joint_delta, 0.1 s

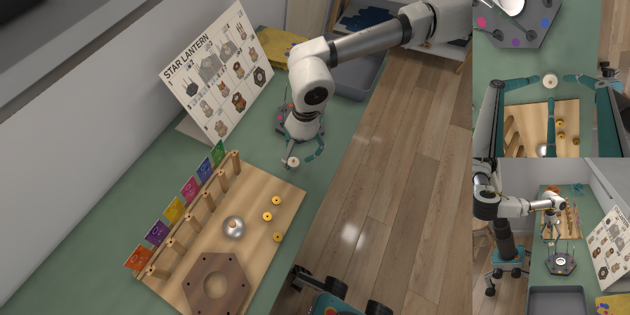R joints 70 75 -86 111 -102 76 75, 407 -335 47, 0 0 -100, -79 61 0, 57, tips 0 -34 200, 31 18 200, -30 17 200. Torso joints 369. Base. Camera 312 67 706, 33 -41 -85, -86 -51 -8

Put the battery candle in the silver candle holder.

R479488491482484474499482t500509498i489494497m510494497 B500500500
